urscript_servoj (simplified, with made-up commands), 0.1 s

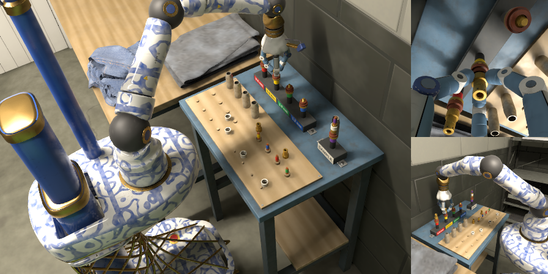R joints -43 51 -50 77 39 70 168, 596 132 109, 1 0 -100, -100 -4 -1, 16, tips 0 -16 147, 14 8 146, -14 8 146. Torso joints 498. Base. Camera 1 -877 1101, 19 65 -74, 89 -43 -14
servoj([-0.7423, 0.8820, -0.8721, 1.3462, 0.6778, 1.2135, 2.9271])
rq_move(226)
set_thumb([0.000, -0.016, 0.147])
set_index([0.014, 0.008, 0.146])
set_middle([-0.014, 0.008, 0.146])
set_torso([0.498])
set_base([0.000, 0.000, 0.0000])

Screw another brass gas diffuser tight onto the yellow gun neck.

servoj([-0.7006, 0.8559, -0.7901, 1.3358, 0.6079, 1.1973, 2.5593])
rq_move(221)
set_thumb([0.000, -0.017, 0.147])
set_index([0.015, 0.009, 0.146])
set_middle([-0.016, 0.009, 0.146])
